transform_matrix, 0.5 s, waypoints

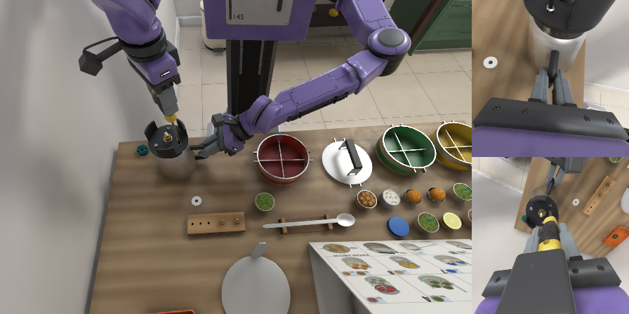R 546 -206 284, 0 0 -100, 75 66 0, 33. L 522 -150 62, 10 -76 -64, -99 -13 0, 14. Base. Camera 895 -59 674, -50 0 -87, -2 100 1
right matrix: -0.656 0.755 0.001 0.546 0.755 0.656 0.004 -0.206 0.003 0.003 -1.000 0.284; gripper: 0.033
left matrix: 0.084 -0.991 0.101 0.522 -0.639 -0.132 -0.758 -0.150 0.764 -0.001 -0.645 0.062; gripper: 0.014
base: 0.000 0.000 0.000

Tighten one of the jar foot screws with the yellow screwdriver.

right matrix: 0.549 0.836 0.001 0.546 0.836 -0.549 -0.001 -0.204 0.000 0.001 -1.000 0.282; gripper: 0.023
left matrix: 0.080 -0.992 0.094 0.522 -0.638 -0.124 -0.760 -0.150 0.766 0.001 -0.643 0.061; gripper: 0.000
base: 0.000 0.000 -0.001
